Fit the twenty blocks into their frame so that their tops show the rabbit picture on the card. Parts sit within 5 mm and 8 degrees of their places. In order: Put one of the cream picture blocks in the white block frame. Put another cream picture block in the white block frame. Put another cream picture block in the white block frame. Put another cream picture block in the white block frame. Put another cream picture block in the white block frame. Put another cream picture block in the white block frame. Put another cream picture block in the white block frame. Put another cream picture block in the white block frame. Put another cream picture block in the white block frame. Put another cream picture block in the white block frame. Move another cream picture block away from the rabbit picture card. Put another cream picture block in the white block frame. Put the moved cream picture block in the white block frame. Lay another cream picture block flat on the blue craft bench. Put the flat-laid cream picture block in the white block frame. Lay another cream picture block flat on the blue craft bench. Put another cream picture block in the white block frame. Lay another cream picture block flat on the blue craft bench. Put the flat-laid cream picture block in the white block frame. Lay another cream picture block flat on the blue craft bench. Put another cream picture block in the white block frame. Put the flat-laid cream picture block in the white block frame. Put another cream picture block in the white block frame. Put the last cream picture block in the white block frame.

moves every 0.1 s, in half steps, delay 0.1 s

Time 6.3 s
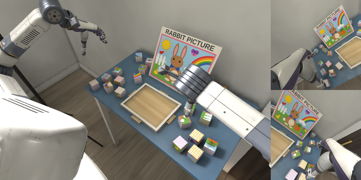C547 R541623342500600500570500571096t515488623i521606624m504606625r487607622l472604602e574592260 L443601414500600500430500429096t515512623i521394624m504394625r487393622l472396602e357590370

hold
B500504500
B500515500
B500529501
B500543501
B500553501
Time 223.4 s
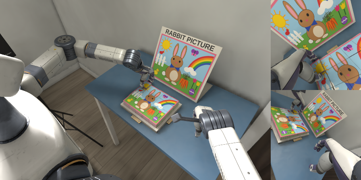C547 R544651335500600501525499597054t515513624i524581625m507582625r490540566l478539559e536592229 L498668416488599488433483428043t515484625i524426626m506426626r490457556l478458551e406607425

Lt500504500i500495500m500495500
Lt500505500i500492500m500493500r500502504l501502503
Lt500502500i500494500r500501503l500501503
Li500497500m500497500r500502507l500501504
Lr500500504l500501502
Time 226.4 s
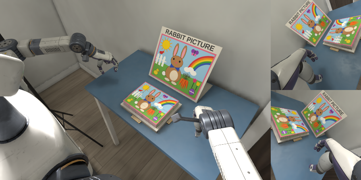C547 R544651335500600501525499597054t515513624i524581625m507582625r490540566l478539559e536591229 L448650429500600500404500473054t515488624i524418626m506419625r490460566l479461560e341602420

hold
hold
hold
hold
hold
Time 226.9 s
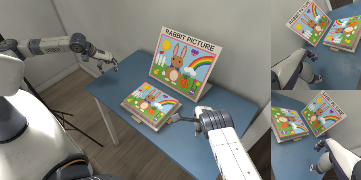C547 R544651335500600501525499597054t515513624i524581625m507582625r490540566l478539559e536591229 L448650430500600500404500473054t515488624i524418626m506419625r490460566l479461560e342602420

done
